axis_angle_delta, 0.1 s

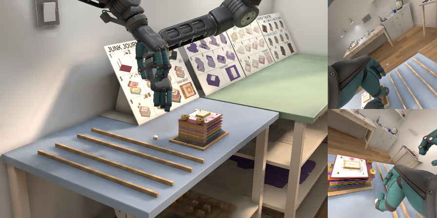R 224 31 91, -3 1 -100, -92 40 3, 14, tips 17 26 106, 17 66 107, 6 43 74, -10 40 66. L 158 130 233, 0 1 -100, 96 27 0, 33, tips 15 -23 124, 24 -71 125, 6 -71 125, -10 -40 66. Base. Camera -704 787 496, 74 -60 -32, -63 -78 0

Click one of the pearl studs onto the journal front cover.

right position: 0.6 2.7 -3.1; rotation: -0.03 -0.14 0.99 8.1; gripper: 1.3; thumb: 0.0 0.1 -0.1; index: 0.0 0.1 0.0; middle: 0.0 0.0 0.1; ring: 0.0 0.1 0.1
left position: 0.0 0.0 0.0; rotation: -0.89 0.16 0.44 0.1; gripper: 3.3; thumb: 0.1 0.0 0.0; index: 0.0 0.0 0.0; middle: 0.0 0.0 -0.1; ring: 0.0 0.0 -0.1
base: 0.0 0.0 0.0
